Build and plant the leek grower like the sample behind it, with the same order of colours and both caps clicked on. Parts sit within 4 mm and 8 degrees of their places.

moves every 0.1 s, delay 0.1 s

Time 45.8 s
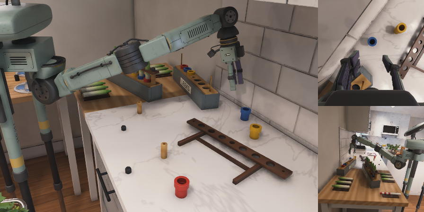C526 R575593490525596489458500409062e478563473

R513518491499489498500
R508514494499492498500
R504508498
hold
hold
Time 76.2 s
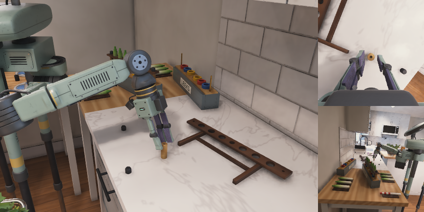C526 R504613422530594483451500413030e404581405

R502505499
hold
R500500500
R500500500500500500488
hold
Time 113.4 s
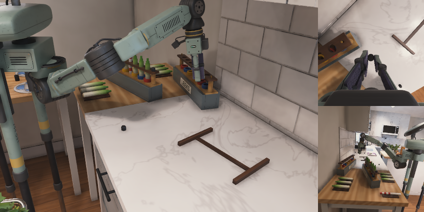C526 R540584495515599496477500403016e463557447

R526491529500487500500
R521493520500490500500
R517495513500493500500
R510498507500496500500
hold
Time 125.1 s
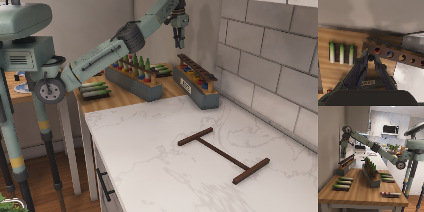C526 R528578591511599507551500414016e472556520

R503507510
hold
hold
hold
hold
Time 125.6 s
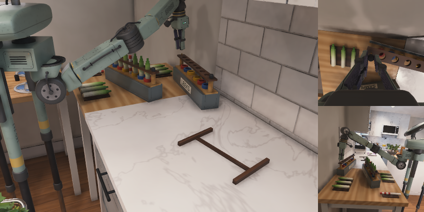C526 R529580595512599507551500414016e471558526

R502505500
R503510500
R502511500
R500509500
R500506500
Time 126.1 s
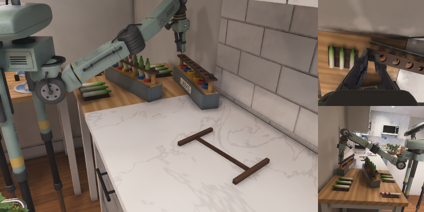C526 R530584595512599507551500414016e472559525

R500504500
R500504500
R500504500
R500503500
hold
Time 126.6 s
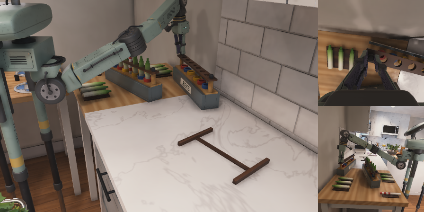C526 R530587595512599507551500414016e474561523

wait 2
R500505500
R500511500
R500514500
R500518500
R500518500
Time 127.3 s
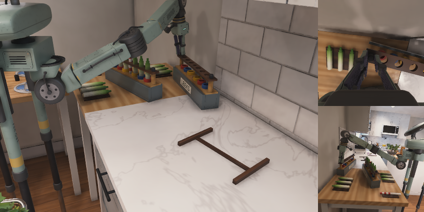C526 R530588595514599508551500414016e475561521

hold
hold
hold
R500511500
R500506500
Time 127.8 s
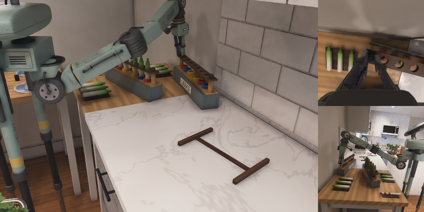C526 R530588595514599508551500414016e475562520

R500504500
R500502500
R500501500
R500500500
hold
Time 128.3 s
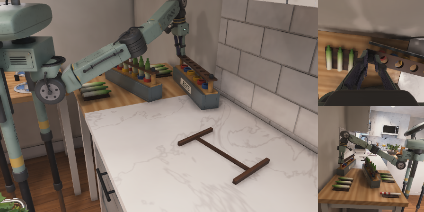C526 R530588595513599507551500414016e474561521

R500499500
R500499500500500501500
hold
hold
R500499500500500500511
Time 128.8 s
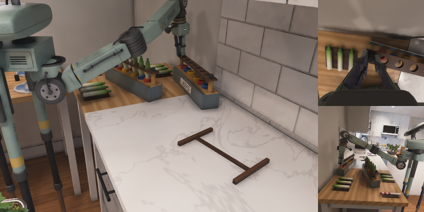C526 R530588595512599507551500414016e474561522

hold
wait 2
R500500500
hold
hold
R500489500
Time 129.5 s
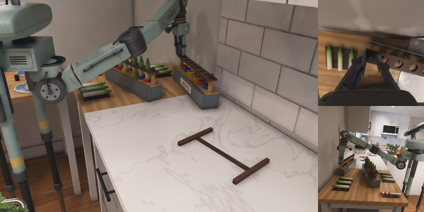C526 R530588595512599507551500414027e474561523

R500478497
R504472484
R510472468500501500513
R514478457499504502500
R513485455497506505500
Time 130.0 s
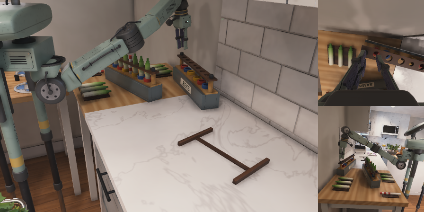C526 R532577588512599507551500414027e472556523

R511493461497508506500
R508498469497508506500
R507501472496508506500e492497514
R506502477497507505500e491496515
R504499483499505503500e495498509
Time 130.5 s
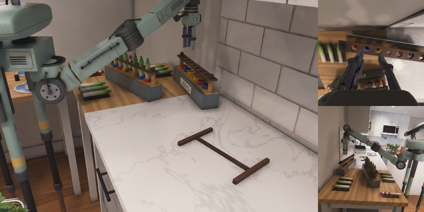C526 R537574568502600501539500408040e470554523

R502499491e498500504
hold
hold
hold
B499501503
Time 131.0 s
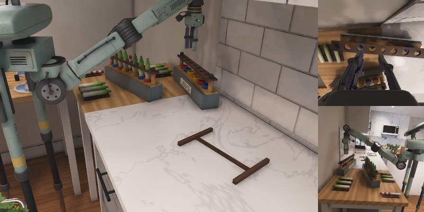C526 R538573564499600500535501406040e469553525

B498503514
B496507531
B494511547
B493514558
B493516563
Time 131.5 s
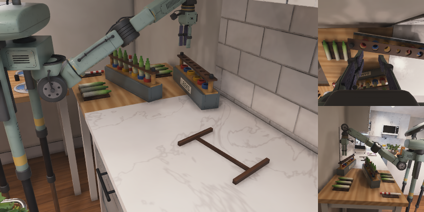C526 R530573582499600500542501409040e464553538

B492516565
B492514559
B494512550
B496509538
B498505521
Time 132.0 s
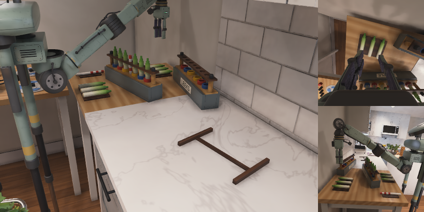C526 R500573630499600499562500421040e445553572

hold
hold
hold
R500501501500500500500
hold
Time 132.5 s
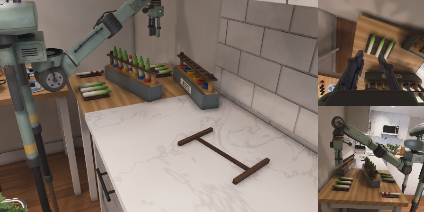C526 R495573637499600500564500423040e442553577

R500500500
hold
hold
R506502492499503501500
R513506482498506502500
R520515473497508504500e520496471
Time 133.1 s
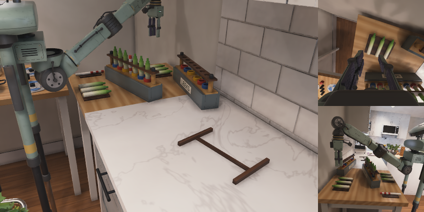C526 R495574636499600499563500423040e442554577

R522524470498509504500e525493462
R519535476498510503500e525499460
R514544488499510501500e524506465
R506545506501509499500e517509479
R500542519502507497500e509510493
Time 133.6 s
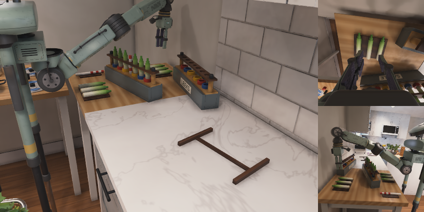C526 R505589624493600496549500413040e454553560

R495533527502506496500e504510505
R493525528502505496500e503511510
R494516525502504497500e500510511
R496511518501503498500e498508509
R498506510501501498500
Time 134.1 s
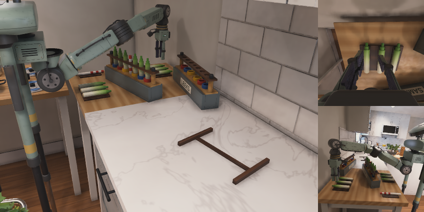C526 R503605637499600499539500408040e457559561

hold
hold
R500499500
hold
Re497496502
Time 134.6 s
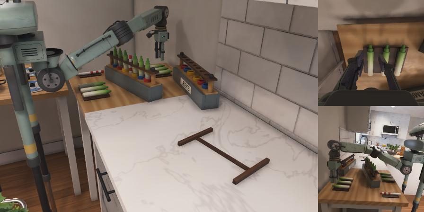C526 R502607639500600500538500408040e457560563

Re494491503
Re492489504
Re491489504
R500500500e492490505
Re492491505
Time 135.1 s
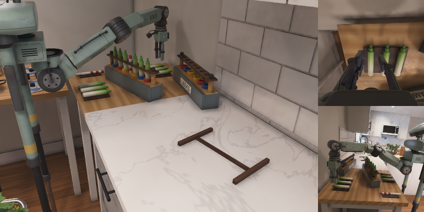C526 R502607639500600500538500408040e453556564

hold
hold
R500512500
R500521500500500501500
R500517500
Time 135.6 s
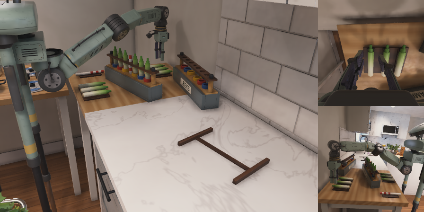C526 R502608639500600500538500408040e452554565

hold
R500500500
hold
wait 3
R501501500
hold
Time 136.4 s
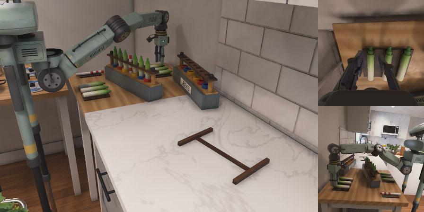C526 R502613639500600500538500408040e453555564

hold
hold
R500506499500501500494e506504494
R499512499500501499488e510507491
R500514500e508507493
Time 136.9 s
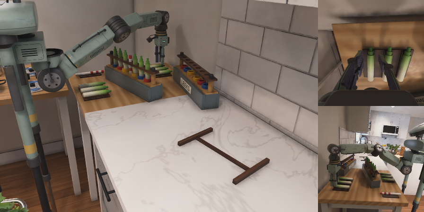C526 R503614639500600500538500407039e454556564

R500511501e504505498
Re502503498
hold
R500500499
R500501500500500500491
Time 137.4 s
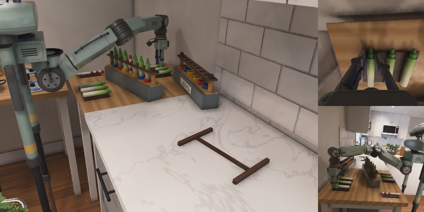C526 R503618639500600500537500407028e456558562

hold
hold
hold
hold
hold
R500492500e503504498
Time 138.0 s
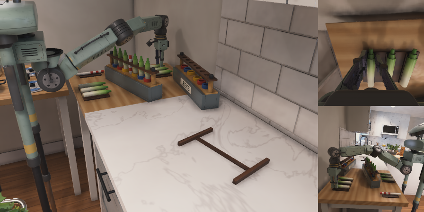C526 R503619639500600500537500407021e456558562

R500483499e503505498
R501471498e500502501
R501462497e496497503
R502463496502501495500e498489492
R503469494504502490500e503485478
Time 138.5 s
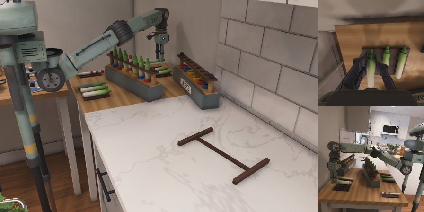C526 R503607639500600500537500407021e457559562

R504476494505503486500e504484470
R504482495506504484500e504484468
R504485496506504483500e502485469
R504485495506503484500e501488473
R504485494505503483500e502492474
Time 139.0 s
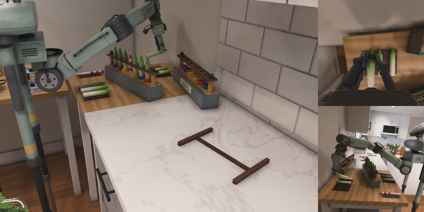C526 R505595636526596509532500405021e458551547

R505485494505504483500e502495477
R505485494505504483500e503498480
R505485493505503483500e502499480
R505484492505503482500e502498481
R506484491504503482500e501498483
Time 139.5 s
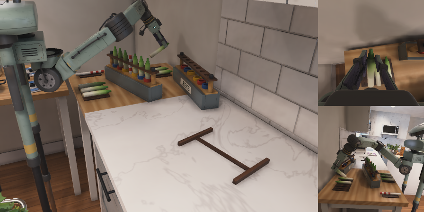C526 R507587633556582515526500403021e459548535

R506485490504502483500e501499484
R507485490504502483500e502502484
R507484489504501482500e504505485
R507484488504501482500e505507484
R508483486504500482500e506510482
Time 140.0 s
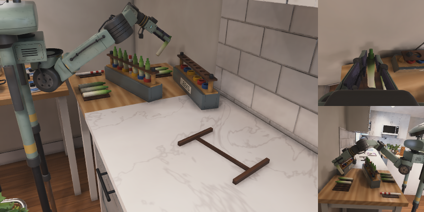C526 R511578627580557519523500403021e460548526

R508483486504499482500e507512481
R509483484504498482500e508515477
R509483482504497482500e508519474
R511483480504495483500e509526468
R512482478505493484500e509533463
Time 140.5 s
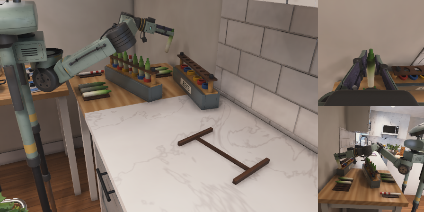C526 R515569619593526524525500403021e464556514

R512483476505490486500e503530456
R513485475505488487500
R513486474504486490500
R512489474503484493500
R512490475503482495500
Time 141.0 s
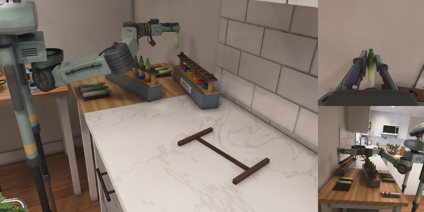C526 R522560606590501544544500410021e464570489

R512493475502481496500
R512495476501481498500
R510498478500481500500e477505468
R509501479500481501500e477494475
R509502479500481501500
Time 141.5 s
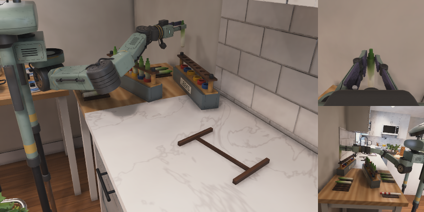C526 R528557593570495571571500430021e453578467

R508505481499482501500
R507508483498482501500
R505511487498483501500
R502513492498486501500
R501513497498489501500
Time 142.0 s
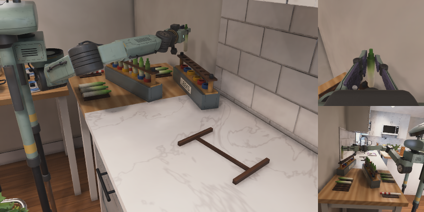C526 R532560583543497590590500457021e441560464

R500510499498491501500
hold
R500502500
hold
hold
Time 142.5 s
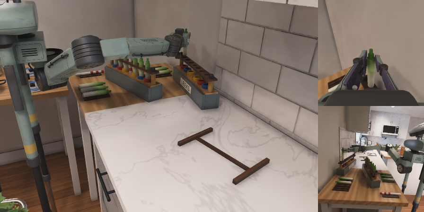C526 R532564582531500595595500469021e443557467

R499502501
R499506501
R499508500
R500510500
R500514500
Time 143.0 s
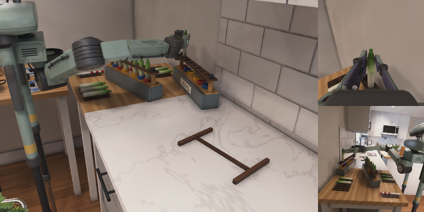C526 R532567582531500595595500469021e443559466

R500519500
R500522500
R500524500
R500526500
R500525500
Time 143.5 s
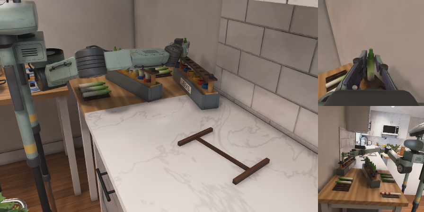C526 R532577582531500595595500469021e445566464

R500521500
R500516500
R500510500
R500505500
hold
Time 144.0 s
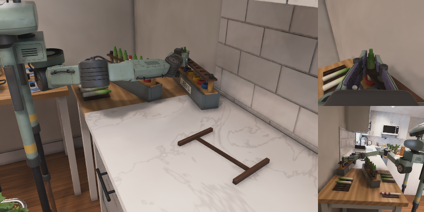C526 R532587582531500595595500469021e447574463

R500501500
hold
hold
hold
hold
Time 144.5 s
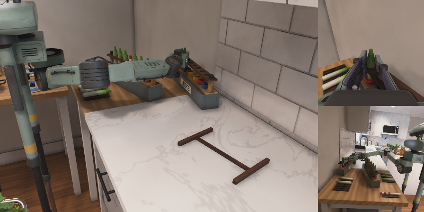C526 R532588582531500595595500469021e447574463

hold
hold
hold
hold
hold
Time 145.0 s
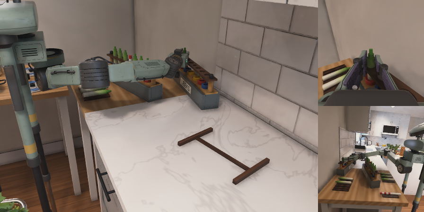C526 R532588582531500595595500469021e447574463

hold
hold
hold
hold
hold
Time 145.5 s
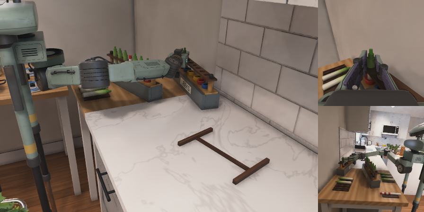C526 R532588582531500595595500469021e447574463

hold
hold
hold
hold
hold
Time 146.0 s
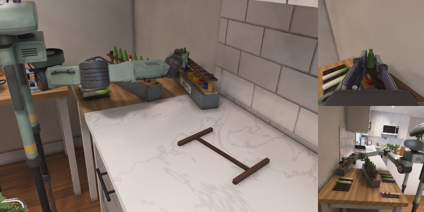C526 R532588582531500595595500469021e447574463

hold
hold
R500500500500500499510
R500499500
R500499500500500500500
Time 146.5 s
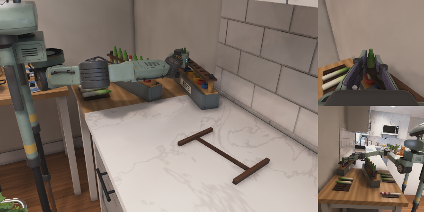C526 R532588582531500595595500469021e447574463

hold
hold
hold
hold
hold
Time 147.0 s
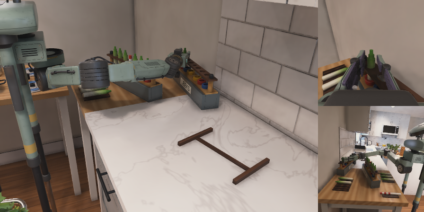C526 R532587582531500595595500469031e447574463

hold
hold
hold
hold
hold
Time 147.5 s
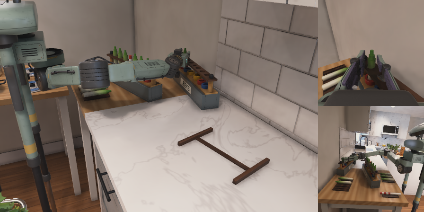C526 R532587582531500595595500469031e447574463

hold
R499489498
R499476496
R500463495502504499500
R501455496504508499509
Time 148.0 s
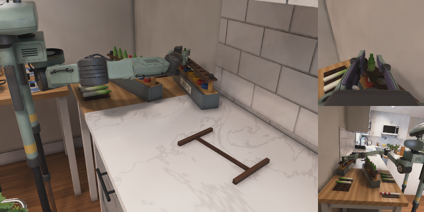C526 R531583582531500595595500469031e446570463

R502455498505512498500
R503454501505516497500
R501454503503518498500
R496452504501518500500
R486455506498516502500
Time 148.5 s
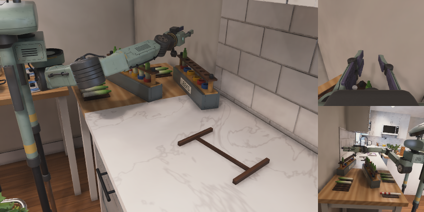C526 R532558581553492584585500447040e443572460

R477462510494515506500e490462510
R473484513490513509500e488459512
R473506514488510511500e494472512
R480520513488507513500e502485512
R486524511488505514500e509492515
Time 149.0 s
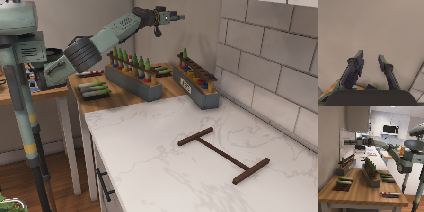C526 R521545587572510568569500427040e440557464

R491524510488504514500e516500516
R494523509488503514500e521505519
R496522508488502514500e524508522
R498522508488502514500e525511524
R499521507488502515500e527513528
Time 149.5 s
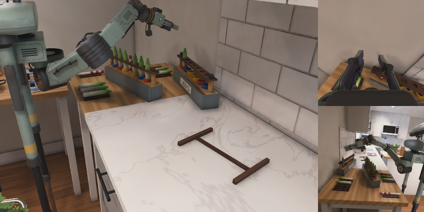C526 R516557592570542557563500423040e448557474

R499520507489502515500e526513530
R500519506489501515500e522508532
R501518506488501515500e516501532
R501517506488501514500e515502534
R501517507488501514500e515502537
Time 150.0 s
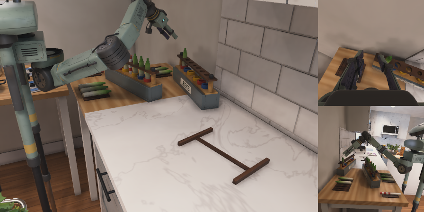C526 R516568595555571544562501421040e461562489

R501517507489501515500
R500515507489501515500
R499513507489502515500
R497512508488502515500
R495511509489502515500
